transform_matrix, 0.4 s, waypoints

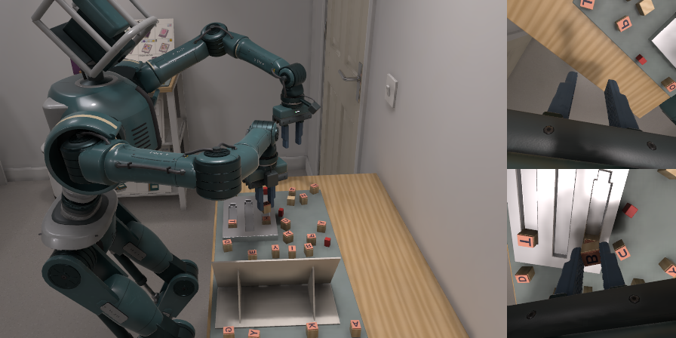R 437 -80 83, 1 0 -100, 92 40 1, 21. L 535 148 155, 1 0 -100, -89 -45 -1, 36. Base. Camera 373 -1108 751, 3 88 -48, 100 -5 -3
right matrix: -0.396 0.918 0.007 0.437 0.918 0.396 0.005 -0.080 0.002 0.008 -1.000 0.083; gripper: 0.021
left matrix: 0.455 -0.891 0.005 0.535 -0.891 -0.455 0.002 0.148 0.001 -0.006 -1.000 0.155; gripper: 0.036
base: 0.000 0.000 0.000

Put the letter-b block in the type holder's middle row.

right matrix: 0.001 1.000 0.002 0.392 1.000 -0.001 0.001 -0.110 0.001 0.002 -1.000 0.076; gripper: 0.000
left matrix: 0.455 -0.890 0.005 0.535 -0.890 -0.455 0.003 0.148 0.000 -0.006 -1.000 0.155
